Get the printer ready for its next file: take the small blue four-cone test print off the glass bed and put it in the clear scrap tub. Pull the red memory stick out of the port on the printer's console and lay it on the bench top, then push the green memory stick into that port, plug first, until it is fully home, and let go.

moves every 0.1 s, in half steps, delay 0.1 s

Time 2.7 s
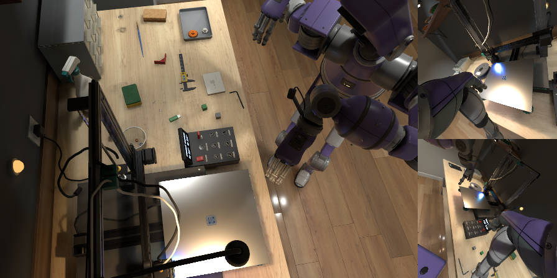C564 R554695442500600500441500419096t515488623i521606624m504606625r487607622e548694517 L553714338500600500559500580096t515512623i521394624m504394625r487393622e637682331

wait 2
Ri501500500r500489501
Ri502500500m501500500r500458494
Rm502500500r502436467
Rm502500500r503448447
Ri501500500r502476456
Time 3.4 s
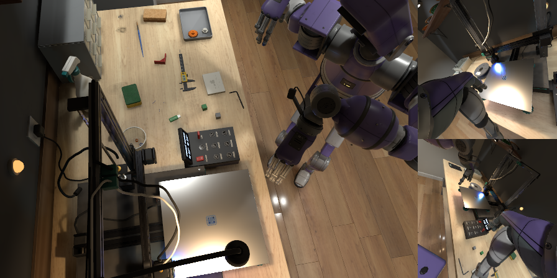C564 R554695442500600500441500419096t515488623i523605624m505606625r488564615e548694517 L553714338500600500559500580096t515512623i521394624m504394625r487393622e637682331

Rr501496478
Rr500499493
Ri500498501r500500495
R491506484497500497500t500506501i500491501m500494500r500501496 L517500493
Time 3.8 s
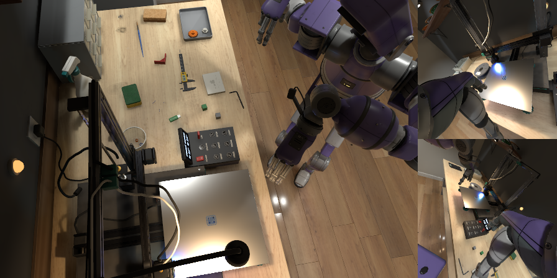C564 R554695442500600500441500419096t515488623i524605624m506606625r490539570e548694517 L553714338500600500559500580096t515512623i521394624m504394625r487393622e637682331

R477518459496498493500t500511501i500486501m500488500 L545500484
R461530429492496488500t500512501i500488500m500488500 L571500471
R448540403488494483500t500513500i500490499m500488500 L581500466
R440544391486496483500t500513500i500489500m500488500 L584500467
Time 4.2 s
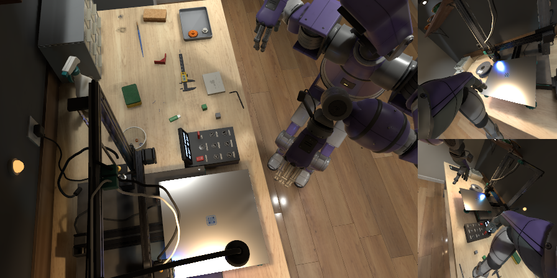C564 R550698434506600497442501418081t515498624i524592626m506596625r490540566e542696513 L561714335500600500559500580096t515512623i521394624m504394625r487393622e645682327

R438548385484498484500t500513500i500488500m500488500 L585500469
R439548379485502486500t500513500i500487500m500488500 L588500466
R440546376488506487500t500511500i500489500m500488500 L588500466
R444546375491512490500t500510500i500495500m500489500 L580502468
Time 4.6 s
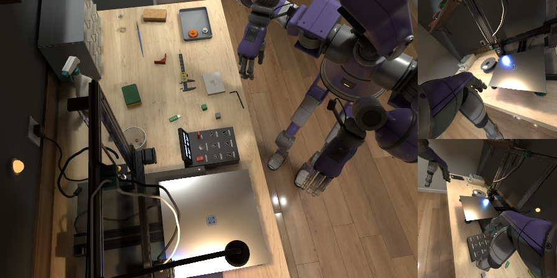C564 R538708410518598488444500417052t515513624i523578625m506582625r490540566e529701498 L580713328499600500559500580096t515512623i521394624m504394625r487393622e664685322

R446544375492516494500t500502500i500496500m500495500e448560376 L569502474
R447542372495522497500t500502500m500497500 L548500480
R451540371496526499500i500499500 L522498491
R456538375499530503500t500504499i500498499m500497499r500500498 L503500497
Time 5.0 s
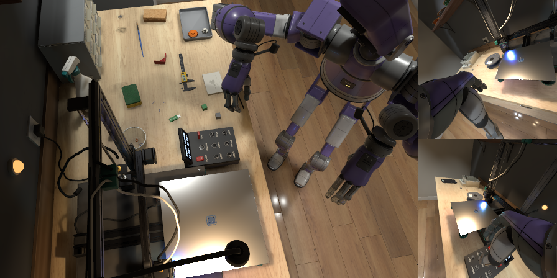C564 R527717384523596481435501424036t515520624i523571625m506572625r490540566e517714472 L594714323500600500559500580096t515512623i521394624m504394625r487393622e679688322

R459536377502536506500t500501500i500499500m500499500r500499500
R464530381505538509500t500504500i500498500m500498500r500500499
R468530380506542511500t500500501i500501500m500501500r500500501
R468528380506544511500i500501500 L500500500
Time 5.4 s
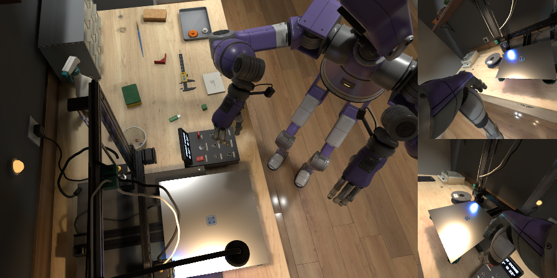C564 R519724358516596479420500440032t515523624i523570625m506570625r490540565e516719445 L595714322500600500559500580096t515512623i521394624m504394625r487393622e679688322

R469528384507544510500t500499500e533472378
R471530381507544510500e542452380
R469534382508542512500e556454379
R467544389506536511500
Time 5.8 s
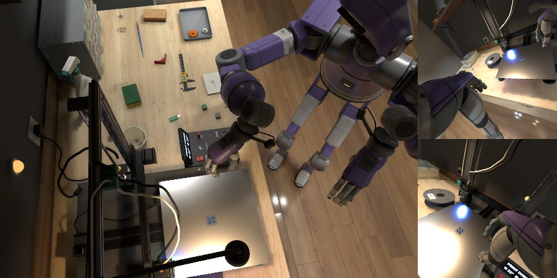C564 R513731334504598482406498467033t515523625i523571625m506571625r490540566e523714420 L595714322500600500559500580096t515512623i521394624m504394625r487393622e679688322

R469560401502526508500
R472568419502518506500e575494418
R478566436e567490435
R482548457e549490457
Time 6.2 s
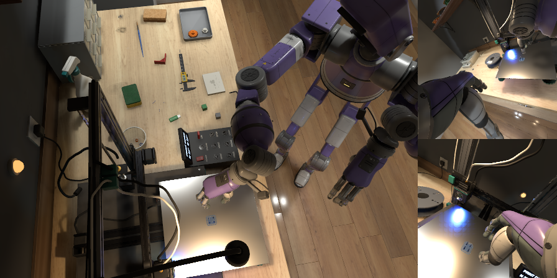C564 R507743313496599486401494486033t515523624i523571625m506571625r490540566e539710398 L595714322500600500559500580096t515512623i521394624m504394625r487393622e679688322

R490524480
hold
R498500501
hold
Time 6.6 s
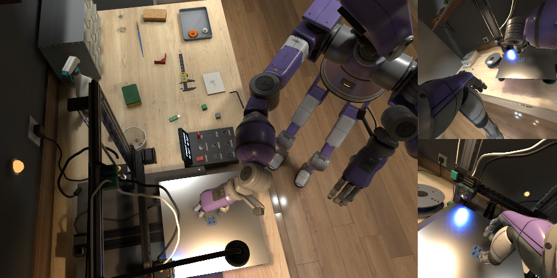C564 R505749307495599486401493487033t515523624i523571625m506571625r490540566e546709392 L595714322500600500559500580096t515512623i521394624m504394625r487393622e679688322

R501508497
R501526491498496501500
R502542487
R499544492500498500500
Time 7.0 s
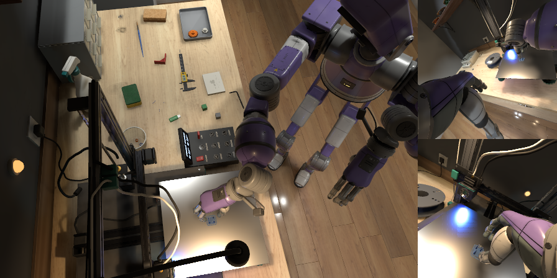C564 R505752307495599485401493486033t515523624i523571625m506571625r490540566e546710392 L595714322500600500559500580096t515512623i521394624m504394625r487393622e679688322

R501534496
R500516500
hold
hold
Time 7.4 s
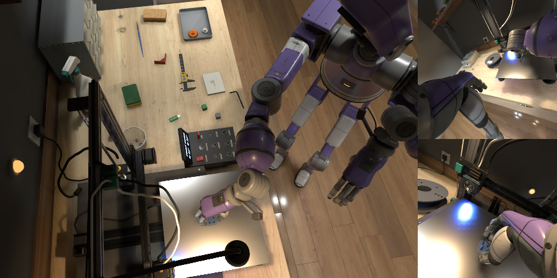C564 R505759305495599485401493485033t515523624i523571625m506571625r490540566e548713391 L595714322500600500559500580096t515512623i521394624m504394625r487393622e679688322

hold
R500502500t500505500i500497500m500496500
Rt500510500i500491500m500491500
Rt500512500i500489500m500489500
Rt500501500i500499500m501500500
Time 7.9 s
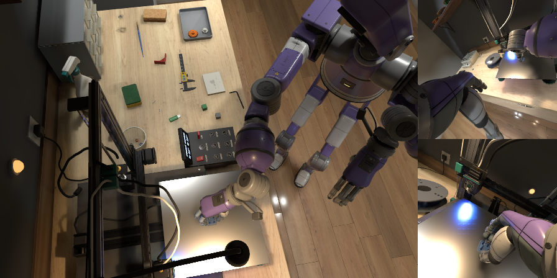C564 R505759305495599485401493485026t515527624i524568625m506567625r490540566e548713391 L595714322500600500559500580096t515512623i521394624m504394625r487393622e679688322

Rt500501500i500501500m501500500r500500499
Rt500502500i500497500m500497500r500500501
Rt500502500i500498500m500498500r500500499
hold
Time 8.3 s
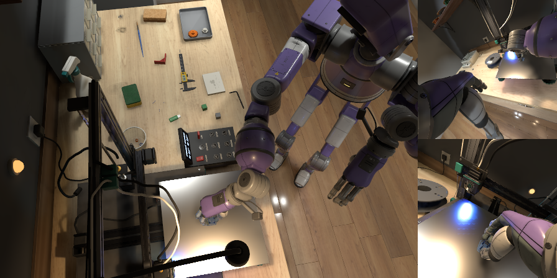C564 R505759305495599485401493485017t515531625i524564625m507563625r490540566e548713391 L595714322500600500559500580096t515512623i521394624m504394625r487393622e679688322

Rt500502500i500497500m500497500r500500501
Ri500499500m500499500r500500501
Rr500500499
Rt500503500i500499500m500499500
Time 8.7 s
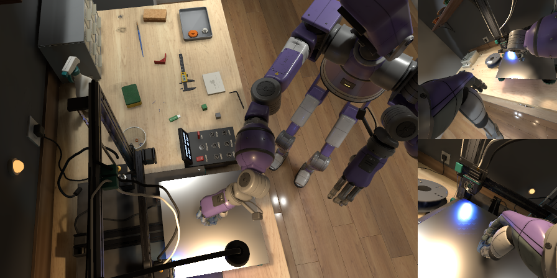C564 R505759305495599485401493485012t515533625i524560626m506560625r490540566e548713391 L595714322500600500559500580096t515512623i521394624m504394625r487393622e679688322

Rt500502499
hold
Rt500502499i500498499
hold
